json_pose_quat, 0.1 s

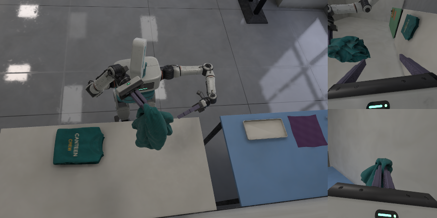R 551 -68 1649, 91 42 -1, 42 -91 0, 7. L 447 219 1219, 29 -96 -5, -26 -3 -97, 128. Base. Camera 969 -224 2587, -39 22 -90, 26 96 12
{"right": {"position": [0.551, -0.068, 1.649], "rotation": [0.151, -0.694, -0.152, -0.688], "gripper": 0.007}, "left": {"position": [0.447, 0.219, 1.219], "rotation": [0.010, -0.197, 0.697, -0.689], "gripper": 0.128}, "base": [0.000, 0.000, 0.000]}

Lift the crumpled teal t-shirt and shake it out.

{"right": {"position": [0.550, -0.069, 1.649], "rotation": [0.151, -0.692, -0.151, -0.689], "gripper": 0.006}, "left": {"position": [0.447, 0.219, 1.220], "rotation": [0.010, -0.197, 0.698, -0.689]}}
